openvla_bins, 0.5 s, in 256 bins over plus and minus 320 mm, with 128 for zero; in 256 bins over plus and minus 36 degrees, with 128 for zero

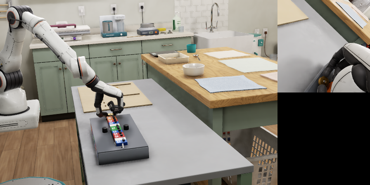R -130 113 1635, 5 96 27, 90 -16 41, 10, tips 25 44 154, 25 88 156, 9 62 104, -14 57 93, -30 55 84. Base. Camera 605, -5 -96 -27

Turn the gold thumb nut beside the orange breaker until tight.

128 128 128 130 154 136 0 129 134 125 129 123 125 128 128 125 128 128 126 129 129 126 128 128 128
